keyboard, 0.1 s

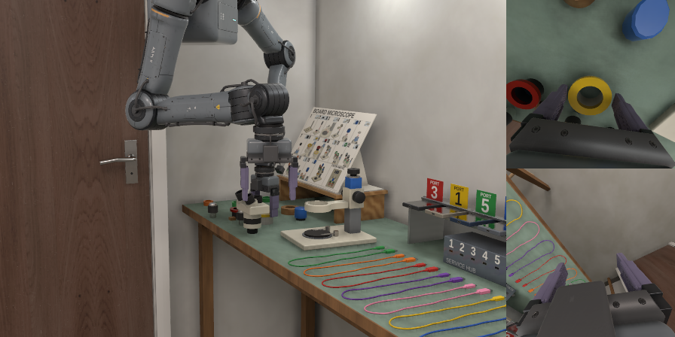R 34 280 1373, 0 100 0, -100 0 -7, 94. L 38 487 2101, 0 100 0, 64 0 -77, 83. Base. Camera 528, 0 16 99, 100 0 0

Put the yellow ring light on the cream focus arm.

L> x40
